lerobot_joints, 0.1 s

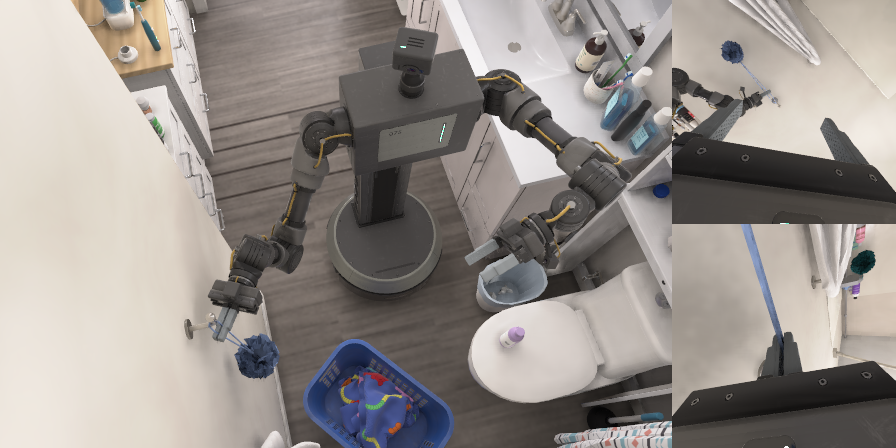R joints 38 26 34 120 -27 -62 29, 568 -597 1392, 86 -48 18, 47 88 10, 3. L joints 102 18 -45 80 -65 11 31, 589 -30 1518, 25 -93 -27, 55 -10 83, 110. Torso joints 834. Camera 854 -358 2559, -38 6 -92, 23 97 -4
{"right_j1.pos": 37.7, "right_j2.pos": 25.7, "right_j3.pos": 33.7, "right_j4.pos": 120.0, "right_j5.pos": -27.5, "right_j6.pos": -61.6, "right_j7.pos": 29.4, "right_grip.pos": 3, "left_j1.pos": 101.9, "left_j2.pos": 18.3, "left_j3.pos": -45.1, "left_j4.pos": 79.8, "left_j5.pos": -64.9, "left_j6.pos": 11.1, "left_j7.pos": 31.1, "left_grip.pos": 100, "t1.pos": 833.5}

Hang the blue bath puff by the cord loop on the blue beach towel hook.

{"right_j1.pos": 37.6, "right_j2.pos": 25.6, "right_j3.pos": 33.2, "right_j4.pos": 119.8, "right_j5.pos": -26.8, "right_j6.pos": -61.9, "right_j7.pos": 28.5, "right_grip.pos": 36, "left_j1.pos": 101.9, "left_j2.pos": 18.2, "left_j3.pos": -45.2, "left_j4.pos": 79.4, "left_j5.pos": -64.9, "left_j6.pos": 11.3, "left_j7.pos": 30.9, "left_grip.pos": 100, "t1.pos": 833.3}
